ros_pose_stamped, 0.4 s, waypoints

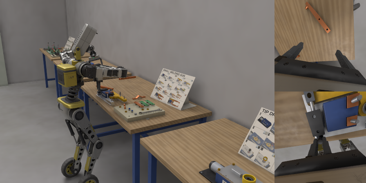R 257 47 930, 1 0 -100, -12 -99 0, 16. L 434 383 1060, 19 -17 -97, -76 60 -26, 110. Base. Camera -924 -2087 1664, 58 76 -30, 79 -61 0
right_pose: {position: {x: 0.2568, y: 0.0471, z: 0.9304}, orientation: {x: 0.998, y: -0.059, z: 0.004, w: 0.001}}
right_gripper: {position: 0.0164}
left_pose: {position: {x: 0.4341, y: 0.3830, z: 1.0595}, orientation: {x: -0.431, y: 0.893, z: -0.120, w: 0.048}}
left_gripper: {position: 0.1100}
base: {forward: 0.0000, left: 0.0000, turn_left: 0.000}

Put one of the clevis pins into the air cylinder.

right_pose: {position: {x: 0.2568, y: 0.0471, z: 0.9235}, orientation: {x: 0.998, y: -0.059, z: 0.004, w: 0.001}}
right_gripper: {position: 0.0000}
